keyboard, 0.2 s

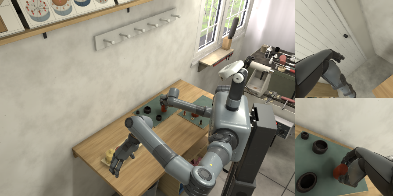R 150 1222 1527, 0 100 1, -35 -1 94, 34, tips 13 22 123, 26 71 124, 6 72 124, -14 43 56. L -96 939 747, 0 100 1, 74 -1 67, 96, tips 17 13 122, 29 -106 123, 6 -107 125, -18 -107 121. Camera 2169, 1 60 80, 100 -2 0

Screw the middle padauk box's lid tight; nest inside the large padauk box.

R> d3 r15 w5 q1 x15
